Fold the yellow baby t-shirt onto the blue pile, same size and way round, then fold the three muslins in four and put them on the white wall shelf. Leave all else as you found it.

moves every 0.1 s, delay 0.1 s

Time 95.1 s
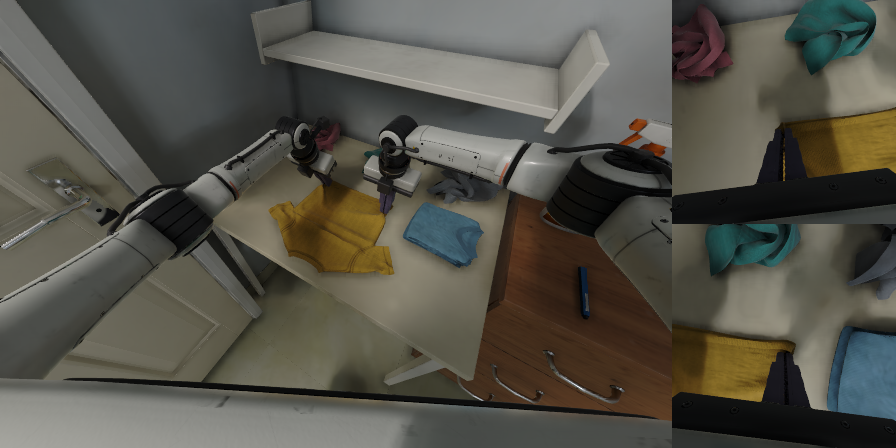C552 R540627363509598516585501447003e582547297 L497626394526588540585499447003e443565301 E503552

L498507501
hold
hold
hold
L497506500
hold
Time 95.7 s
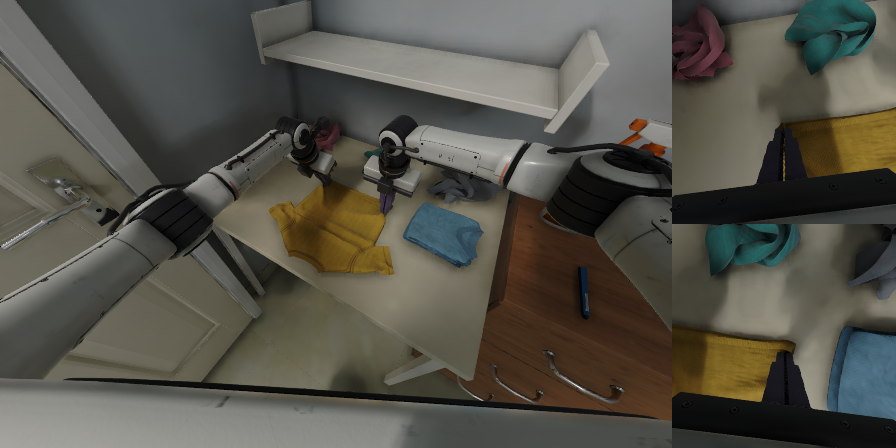C552 R540627363509598516585501447003e582547297 L497626394526588540585499447003e443565301 E503552

L498507501
hold
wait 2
R502502501500500499500 L497503502500500501500
R504498503501500498500 L497499503501500501500
R506494504502501498500 L498495505502499500500
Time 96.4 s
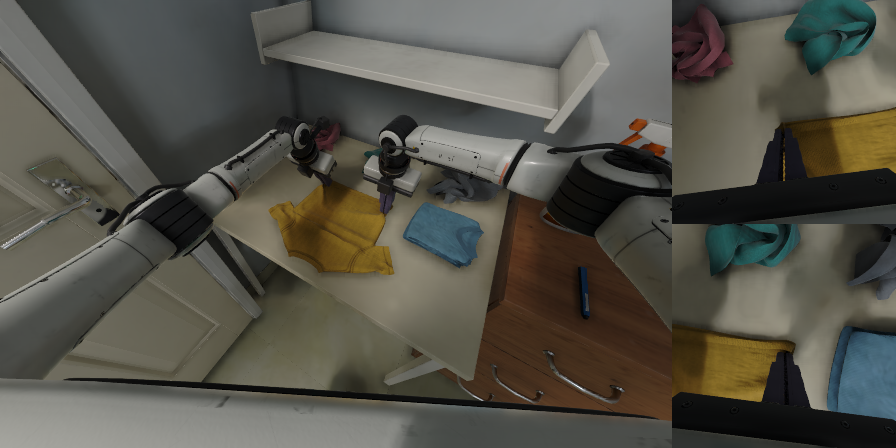C552 R540627363509598516585501447002e582547297 L496626394526588540584500446003e443565301 E503551

R506492505502501498500 L500493506503499499500
R507495506503500497500 L502494508503500499500
R508498508503500497500 L503497509503500499500
R509500509503500497500 L505499509504499498500
R508500508503500498500 L505500509504499499500
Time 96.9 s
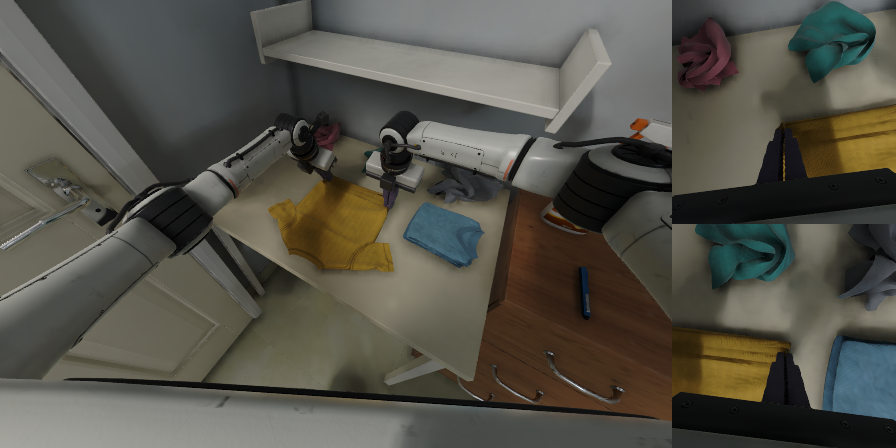C552 R544624366513597521585500447002e583545296 L497624397528586544585500447003e444565301 E503552

R507500508503500498500 L505501509503500499500
R507501507502500498500 L505500509503500499500
R504501504 L503500505
L500500502
hold
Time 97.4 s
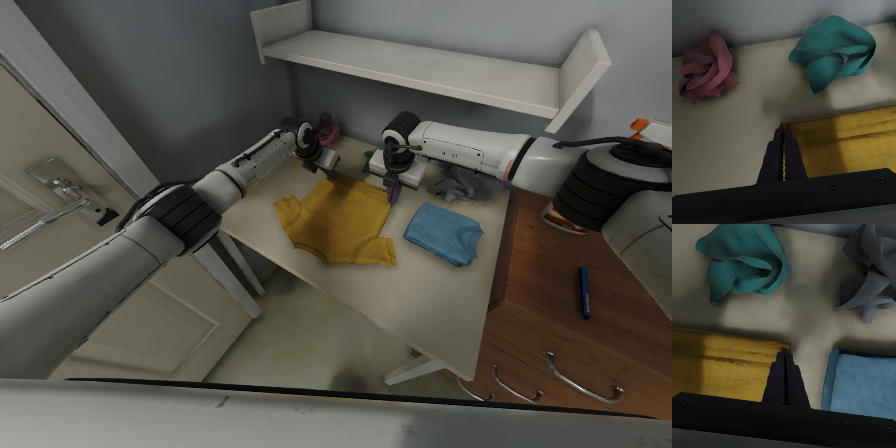C552 R547624370516595525585500447002e582545296 L501624400530583548585500447003e447564301 E503552

hold
R501501500502500501500 L500496500
R501501500503499504500 L501492499501499501500
R501501499503498505500 L501490499502499502500
R501500499504498505500 L501491498501499502500
R500501500504498506500 L503492498501498501500
